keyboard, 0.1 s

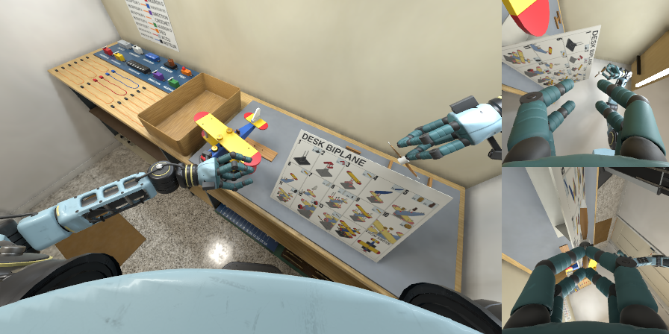R 378 331 265, -61 79 3, -55 -40 -73, 0, tips 18 -7 130, 19 7 130, -19 6 131, -19 -5 131. L -10 424 259, 99 9 14, 6 -98 17, 31, tips 18 24 131, 19 -24 131, -19 -24 131, -19 24 131. Base. Head 5 57. Camera 693, 0 84 54, 100 0 0

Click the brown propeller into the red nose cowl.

R> a27 w5 j3 L> a1 r5 w3 i4 e2 j1
